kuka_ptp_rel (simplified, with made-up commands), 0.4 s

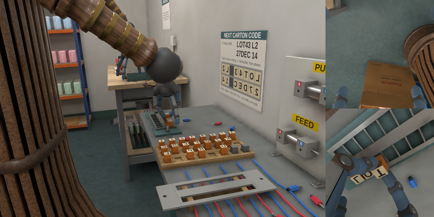R joints -13 51 -82 84 50 -92 71, 425 298 882, 0 0 -100, 92 38 0, 15, tips 0 -17 179, 115 0 177, 0 18 178, -115 0 177. L joints 107 119 -142 115 106 -34 143, 211 744 1022, 0 0 -100, 93 -38 0, 195, tips 0 110 179, 110 0 179, 0 -110 179, -110 0 179. Torso joints 475. Base. Camera 413 -862 1271, -1 96 -30, 100 -1 -5

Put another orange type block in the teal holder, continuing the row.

R: PTP_REL {A1 0.11, A2 -0.49, A3 -0.25, A4 -0.84, A5 -0.47, A6 0.81, A7 -0.62}
R: GRIP(0.6)
